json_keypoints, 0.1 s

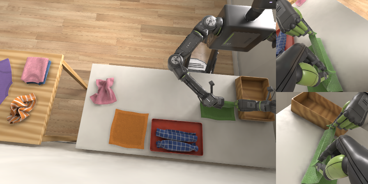R 464 -100 109, -21 1 -98, 0 100 1, 0, tips 16 40 123, 17 55 125, 7 45 62, -10 43 56, -22 42 51. L 466 66 107, -20 0 -98, 0 100 0, 0, tips 15 -38 125, 16 -53 126, 6 -45 63, -10 -43 56, -22 -42 51. Base. Camera 765 -585 1125, -29 -3 -96, -10 99 0
{"right": {"points": [488.8, -100.9, 226.0, 463.6, -110.2, 108.6, 463.6, -90.2, 108.7], "thumb": [15.7, 40.1, 122.9], "index": [16.8, 55.0, 124.6], "middle": [6.6, 44.9, 62.3], "ring": [-10.2, 43.0, 55.8], "little": [-21.9, 41.6, 50.8]}, "left": {"points": [489.9, 65.4, 225.0, 466.1, 75.9, 107.5, 466.2, 55.9, 107.4], "thumb": [14.9, -38.0, 124.9], "index": [16.3, -53.0, 126.1], "middle": [6.3, -44.9, 62.8], "ring": [-10.0, -43.5, 55.7], "little": [-21.8, -41.6, 50.7]}, "base": [0.0, 0.0, 0.000]}

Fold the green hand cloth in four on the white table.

{"right": {"points": [471.3, -100.9, 236.4, 448.4, -110.9, 118.6, 448.4, -90.9, 118.6], "thumb": [18.5, 67.3, 109.5], "index": [21.7, 27.5, 109.4], "middle": [6.6, 45.0, 62.3], "ring": [-10.6, 42.6, 56.0], "little": [-21.4, 41.7, 51.2]}, "left": {"points": [471.9, 65.3, 235.5, 450.5, 76.2, 117.5, 450.6, 55.9, 117.3], "thumb": [18.9, -72.8, 108.0], "index": [23.6, -18.5, 106.9], "middle": [6.3, -44.7, 62.8], "ring": [-10.1, -43.7, 55.5], "little": [-21.4, -41.6, 50.7]}}
